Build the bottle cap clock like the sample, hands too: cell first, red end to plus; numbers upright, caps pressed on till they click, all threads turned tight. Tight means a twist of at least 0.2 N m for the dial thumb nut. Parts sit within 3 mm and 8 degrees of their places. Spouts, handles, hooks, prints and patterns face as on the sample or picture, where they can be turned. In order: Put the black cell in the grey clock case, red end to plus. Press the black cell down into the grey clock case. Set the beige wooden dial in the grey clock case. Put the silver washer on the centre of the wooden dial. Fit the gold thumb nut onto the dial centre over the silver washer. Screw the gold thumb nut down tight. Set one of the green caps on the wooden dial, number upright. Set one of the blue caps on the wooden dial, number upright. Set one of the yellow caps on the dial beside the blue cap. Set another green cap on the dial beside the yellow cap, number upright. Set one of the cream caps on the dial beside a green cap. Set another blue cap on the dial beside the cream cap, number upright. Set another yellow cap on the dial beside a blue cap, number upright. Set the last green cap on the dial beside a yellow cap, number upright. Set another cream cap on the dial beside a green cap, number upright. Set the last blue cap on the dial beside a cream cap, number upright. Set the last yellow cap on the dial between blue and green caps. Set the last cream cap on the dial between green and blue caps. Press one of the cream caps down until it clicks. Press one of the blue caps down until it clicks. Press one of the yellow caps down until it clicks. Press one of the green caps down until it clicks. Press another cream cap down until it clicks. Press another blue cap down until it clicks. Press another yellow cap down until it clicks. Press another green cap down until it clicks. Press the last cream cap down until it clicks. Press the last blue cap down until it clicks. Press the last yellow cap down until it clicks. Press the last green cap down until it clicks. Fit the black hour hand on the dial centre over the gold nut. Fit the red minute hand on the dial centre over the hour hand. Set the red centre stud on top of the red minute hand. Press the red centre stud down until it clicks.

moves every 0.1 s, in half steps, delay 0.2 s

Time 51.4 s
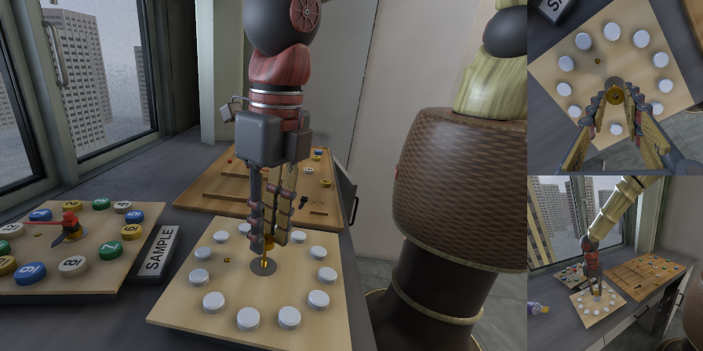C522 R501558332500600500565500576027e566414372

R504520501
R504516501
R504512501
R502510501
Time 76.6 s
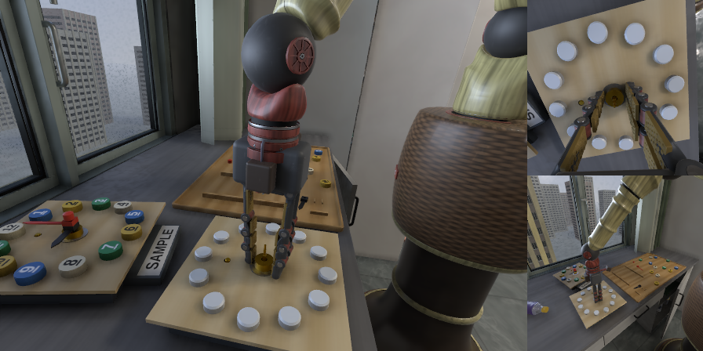C522 R501566332500600501596500473035e563420370

R502496501499390502500
R502496501499390502500
R504496500500390500500
R502496501500390500500
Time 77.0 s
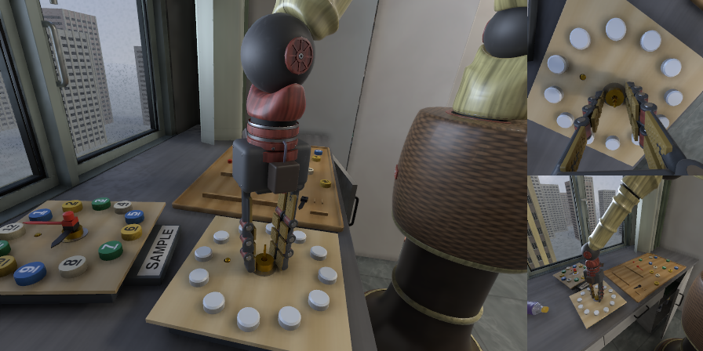C522 R501567332500600500587500549035e563420370

R502496501500388500500
R502496501500388500500
R504496501498394499500
R504496501498414499500
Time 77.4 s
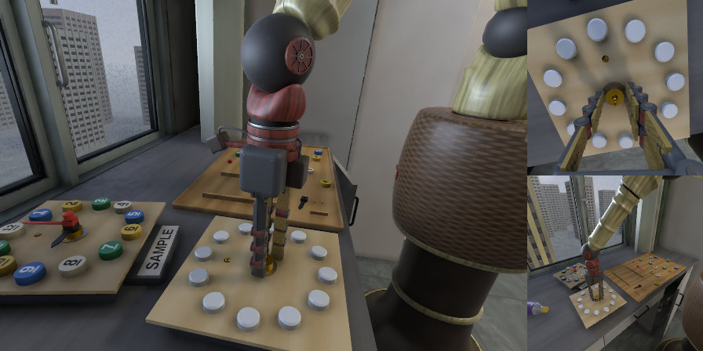C522 R501566332500600500527500596035e563420370

R504496501499438502500
R502496501499466502500
hold
R502496501500498500500
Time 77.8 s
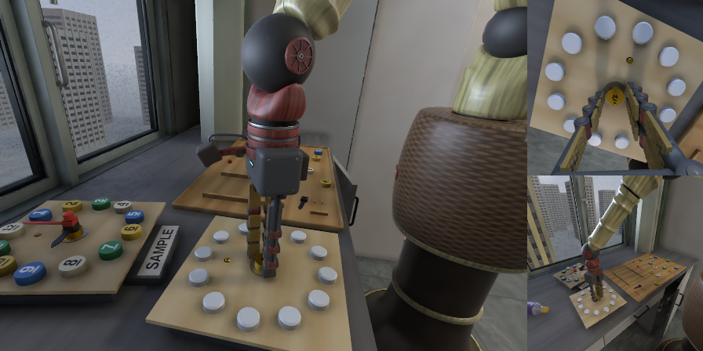C522 R501567332500600500472500596035e563420371

R502496501500500500465
hold
hold
hold
hold
